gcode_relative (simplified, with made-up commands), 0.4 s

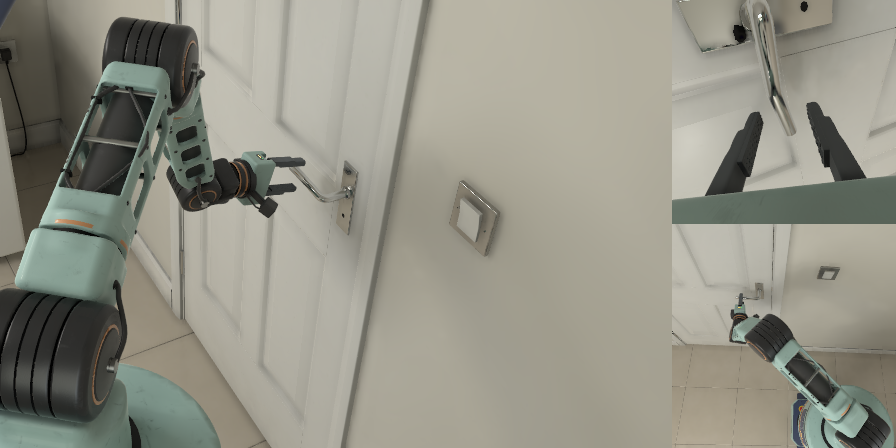R 479 -593 1020, 7 -96 -27, -1 27 -96, 46. Camera -581 129 1970, 61 -47 -64, -54 -83 11

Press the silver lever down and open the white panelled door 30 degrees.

G91 G1 X2.0 Y-12.5 Z-3.7 A-0.1 B0.0 C-0.2 S6.0
